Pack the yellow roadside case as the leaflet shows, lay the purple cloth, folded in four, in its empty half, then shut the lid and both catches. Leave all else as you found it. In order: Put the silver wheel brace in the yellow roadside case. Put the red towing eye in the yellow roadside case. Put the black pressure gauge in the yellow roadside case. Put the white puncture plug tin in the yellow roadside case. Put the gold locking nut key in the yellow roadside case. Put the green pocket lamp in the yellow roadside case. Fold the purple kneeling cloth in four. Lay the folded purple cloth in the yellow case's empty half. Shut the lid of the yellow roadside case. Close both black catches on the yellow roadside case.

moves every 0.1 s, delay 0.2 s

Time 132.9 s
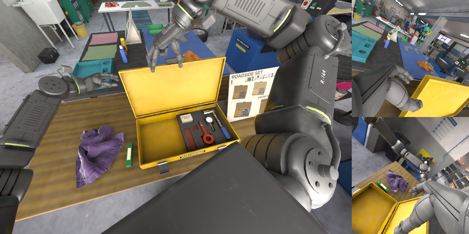C554 R494548338500600500402500480080t513493604i520586605m506586605r491534555l482533550e583528324 L434578358592534519525484405048t513491605i520430605m505430606r491467555l482467550e399573253 E469554

L518505502
L518506502
L516505502
L511503501
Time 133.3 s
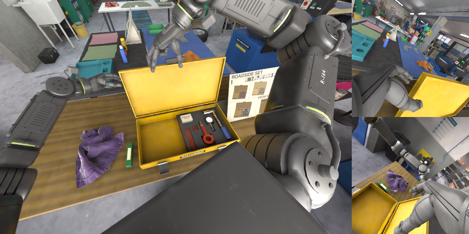C554 R494548339500600500402500480080t513493604i520586605m506586605r491534555l482533550e583528324 L438579359592534519525484405048t513491605i520430605m505430606r491467555l482467550e400574254 E469554

hold
hold
Lt499498500i500503500m500503500
L500499498t499492500i500509500m500509500
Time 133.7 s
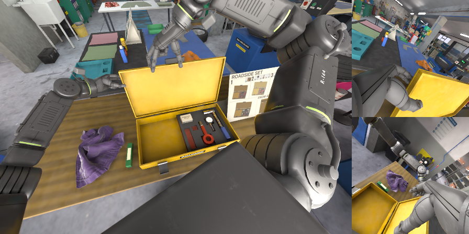C554 R494548339500600500402500480080t513493604i520586605m506586605r491534555l482533550e583528324 L441580360592534519525484405048t513491605i520430605m505430606r491467555l482467550e401575255 E469554

Lt500499500i500503500m500503500e499497500
Lt500494499i500503500m500503499
Lt500499500i500502500m500503500
Lt500496500i500505500m500505500
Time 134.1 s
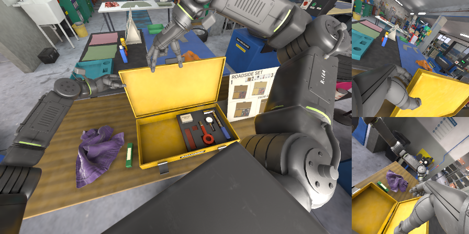C554 R494548339500600500402500480080t513493604i520586605m506586605r491534555l482533550e583528324 L442580360592534519525484405039t513487605i520435605m505435606r491467555l482467550e401575255 E469554

Lt500496500i500505500m500505500
Lt500495500
Lt500496499m500502499
Lt501490498i499505499m500505499r500499498l500500499
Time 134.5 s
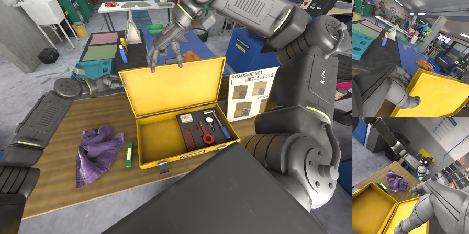C554 R494548339500600500402500480080t513493604i520586605m506586605r491534555l482533550e583528324 L442580360592534519525484405029t513483605i520440605m505440605r491467555l482467550e401574255 E469554

Lt501486496i499508498m500507498r500500497l501500498
Lt501488497
Lt499507502i500498501m500497501r500500502l500500501
Lt499509502i500497501r500500502
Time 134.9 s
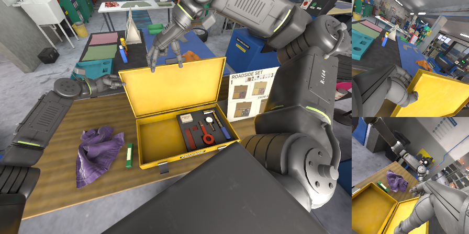C554 R494548338500600500402500480080t513493604i520586605m506586605r491534555l482533550e583528324 L442580360592534519525484405016t513473602i520444605m506444604r491466553l482467548e401574255 E469554

Lt499510502i500497501m499496501
Lt500503501i500499500m500499500r500500501
hold
L501499495502500500500t500498500
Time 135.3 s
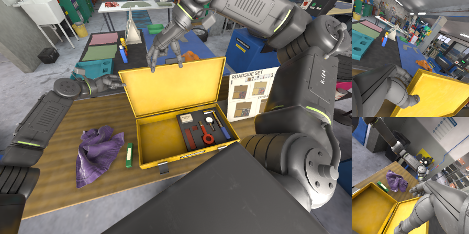C554 R494548338500600500402500480080t513493604i520586605m506586605r491534555l482533550e583528324 L442580360592534519525484405028t512481605i520441606m505441605r492466555l482467550e401574255 E469554

L503497487504500501500i500501500
L506496475509500502500
L510494461514500504500
L513495448518500505500m500502500
L516498439521500506500i500503499
